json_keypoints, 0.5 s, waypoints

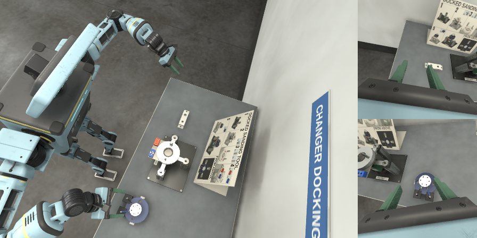R 434 -347 216, 62 16 -76, 22 -98 -3, 83. L 532 391 268, 72 -14 -68, -19 -98 0, 50. Base. Camera 615 -369 1154, -2 45 -89, 98 20 8
{"right": {"points": [359.3, -366.7, 307.3, 423.1, -297.1, 217.0, 445.5, -397.5, 214.1]}, "left": {"points": [445.5, 408.3, 349.9, 525.3, 357.0, 268.5, 538.6, 425.5, 268.3]}, "base": [0.0, 0.0, 0.000]}

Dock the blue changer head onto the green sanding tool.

{"right": {"points": [402.2, -332.5, 193.1, 486.5, -304.7, 97.3, 454.8, -402.5, 96.2]}, "left": {"points": [445.4, 408.4, 349.8, 525.2, 357.0, 268.5, 538.5, 425.5, 268.3]}, "base": [0.0, 0.0, 0.001]}
